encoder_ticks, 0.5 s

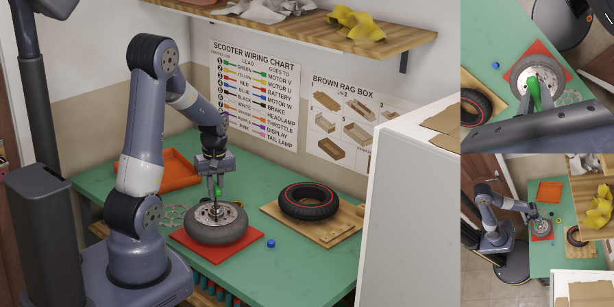R joints -12 22 110 0 47 129, 393 75 185, 1 1 -100, -89 45 0, 15. Torso joints 552. Base. Camera -595 -1011 1060, 62 64 -45, 72 -70 -1
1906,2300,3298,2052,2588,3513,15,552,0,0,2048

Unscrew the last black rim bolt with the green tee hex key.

1902,2310,3302,2047,2575,3530,0,552,0,0,2048
